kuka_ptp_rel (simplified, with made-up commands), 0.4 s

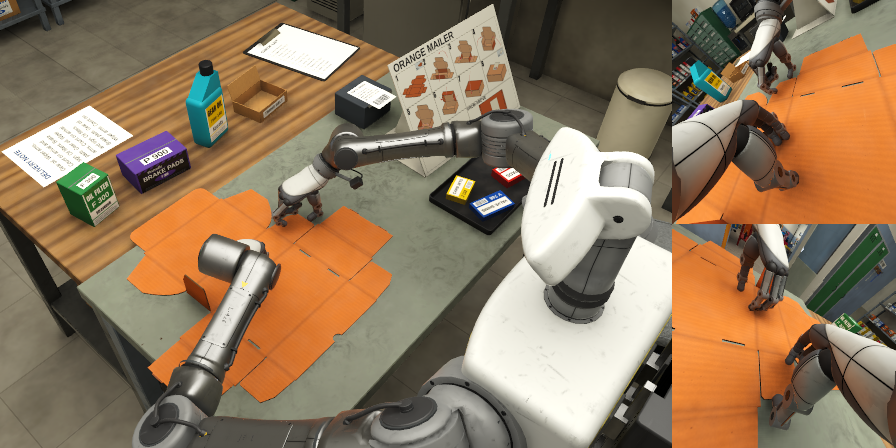R joints 53 49 -61 84 93 -41 -30, 715 -186 10, 6 12 -99, 46 88 13, 33, tips 14 15 124, 16 81 124, 6 47 80, -11 44 71. L joints 52 33 -62 96 53 -55 15, 652 1 19, -2 -2 -100, -57 82 0, 50, tips 13 -16 134, 25 -84 136, 7 -83 135, -11 -85 131. Torso joints 712. Base. Camera -33 510 1087, 46 -51 -73, -75 -66 -1

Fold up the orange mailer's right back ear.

R: PTP_REL {A1 0.22, A2 1.63, A3 1.66, A4 3.35, A5 0.23, A6 0.44, A7 1.77}
R: GRIP(18.8)
R: SET_thumb({thumb_x 0.8, thumb_y 4.4, thumb_z -1.2})
L: GRIP(35.8)
L: SET_thumb({thumb_x 0.9, thumb_y -1.1, thumb_z -0.2})
L: SET_middle({middle_x 0.0, middle_y -0.9, middle_z -0.3})
